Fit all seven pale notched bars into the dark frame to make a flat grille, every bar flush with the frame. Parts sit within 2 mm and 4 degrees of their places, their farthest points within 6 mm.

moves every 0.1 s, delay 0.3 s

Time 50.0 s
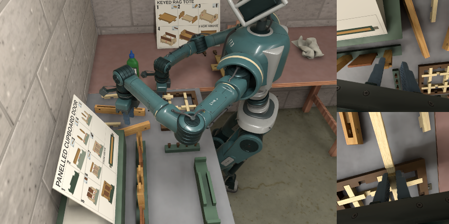C543 R490742528494599511494489599014e540694580 L462706453501600499528501596032e516663404

R499500493 B500500492
R499500494500499500500 B500500494
R499500496500499500500 B500500495
R499500496 B500499495
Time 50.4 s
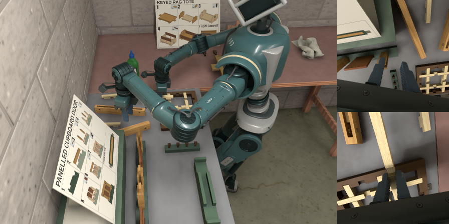C543 R490742528494599511494489599014e541693580 L460706458501600499531501595032e513663407

R500499497500499500500 B500499496
R500499497 B500499497
B500500498
hold
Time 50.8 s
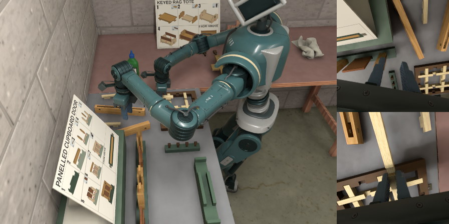C543 R490742528494599511494489599014e542693579 L459706460501600499532501595032e511663408

hold
R500500499
hold
hold
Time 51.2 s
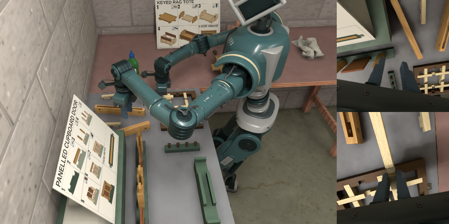C543 R490742528494599511494489599014e542693578 L459706461501600499533501594032e511663409

hold
R509498503
R519497507
R532499511e507503529
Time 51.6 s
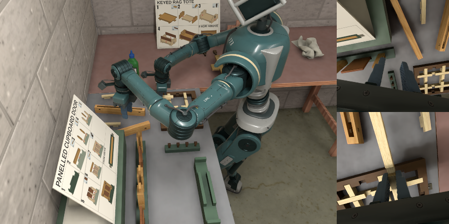C543 R490742527494599511494489599014e542693578 L459706461501600499533501594032e511663409

R541503514500499499500e510503535
R546507516500499499500e513503537
R546511516e514503534
R537513512e513505526
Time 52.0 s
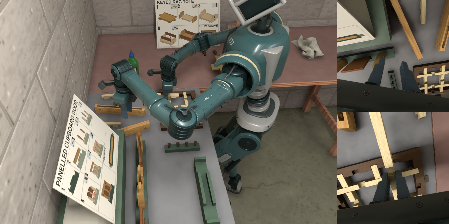C543 R497741530493599511494489599014e544694585 L459706461501600499533501594032e511663409

R525514508500499499500e510507516
R512510504
hold
R500500500
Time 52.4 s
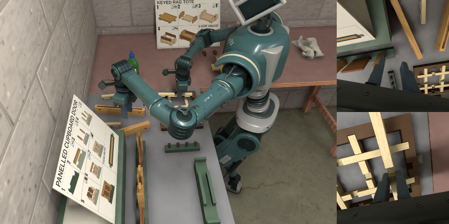C543 R516745536493599510493489599014e549696598 L459706461501600499533501594032e511663409

hold
R500501500
R500505498499501500500
R500510497
R502510498
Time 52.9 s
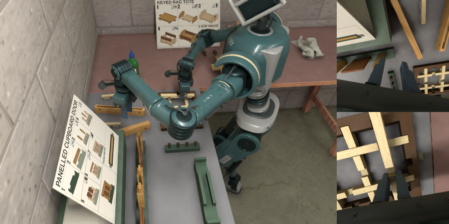C543 R518747537494599510492489599014e551697600 L459706461501600499533501594032e511663409

R503507499
R502506500499500499500
R501504500500500497500
R500504500500500495500
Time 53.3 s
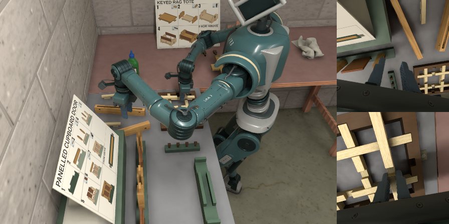C543 R518750536494599510493490599014e551699599 L459706461501600499533501594032e511663409

R500503499500500496500
R500502497500500498500
R500501495
R500501496
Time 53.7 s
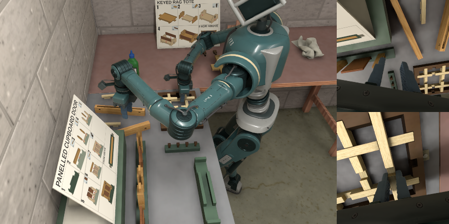C543 R519752536499600509493491599014e551699599 L459706461501600499533501594032e511663409

R500501496
R500503496497500500500
R500504497494500500500
R500505498492500499500
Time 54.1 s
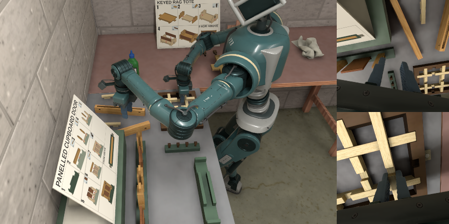C543 R519752535500599510492490599014e551700597 L459706461501600499533501594032e511663409

R500506499492500499500
R500504499494500500500
hold
hold
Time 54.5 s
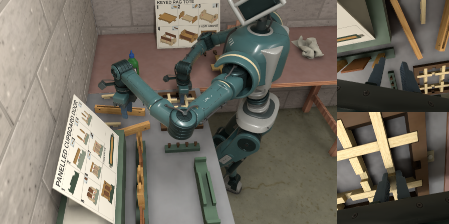C543 R519754535500600504492496600014e553701600 L459706461501600499533501594032e511663409

R500501500500500501518
hold
hold
hold
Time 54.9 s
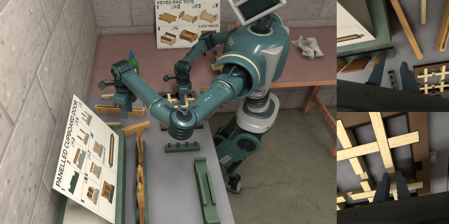C543 R519754535501600499492501600014e554702601 L459706461501600499533501594032e511663409

R500499500 L500500502
R500490500 L498501513500498500500
R500481502 L496504527500496500500
R498477513 L493510544500493500500
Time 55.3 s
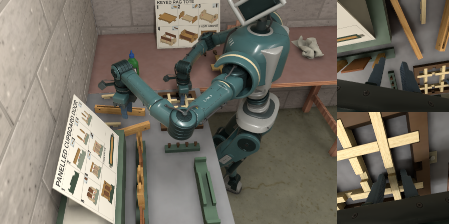C543 R519755535500600499492501600032e554702601 L459706461501600499533501594032e511663409

R495479527 L492517555500491500500
R493481543500500499500 L491521562500491500500
R491484554 L491523563501491500503
R490486560 L491523563501490500500
